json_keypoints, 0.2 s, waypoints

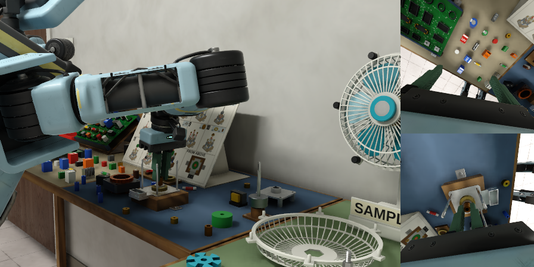R 433 -147 71, 0 14 -99, -100 0 0, 15. L 402 333 171, 0 0 -100, 35 -94 0, 110. Base. Camera -241 -1059 371, 65 74 -17, 75 -66 1
{"right": {"points": [432.5, -163.9, 190.2, 450.2, -147.3, 71.4, 415.6, -147.4, 71.3]}, "left": {"points": [402.1, 332.5, 290.8, 424.6, 272.0, 170.6, 379.6, 394.0, 171.1]}, "base": [0.0, 0.0, 0.000]}

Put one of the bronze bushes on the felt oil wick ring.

{"right": {"points": [431.9, -163.4, 189.0, 442.5, -149.0, 69.9, 422.5, -149.0, 69.8]}}
